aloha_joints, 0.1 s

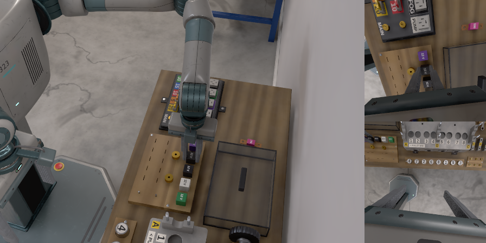R joints 127 70 -89 128 -58 109 -117, 382 -366 316, 0 0 -100, 0 -100 0, 128. L joints 93 21 -104 98 -89 77 -7, 593 50 23, 0 0 -100, 99 11 -1, 27. Torso joints 665. Camera 798 -664 1085, -20 60 -77, 95 32 0
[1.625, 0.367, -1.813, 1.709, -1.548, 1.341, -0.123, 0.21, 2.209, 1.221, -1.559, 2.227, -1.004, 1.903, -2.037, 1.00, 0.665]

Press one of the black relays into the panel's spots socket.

[1.628, 0.366, -1.811, 1.709, -1.545, 1.344, -0.124, 0.00, 2.209, 1.221, -1.559, 2.227, -1.004, 1.903, -2.037, 1.00, 0.665]
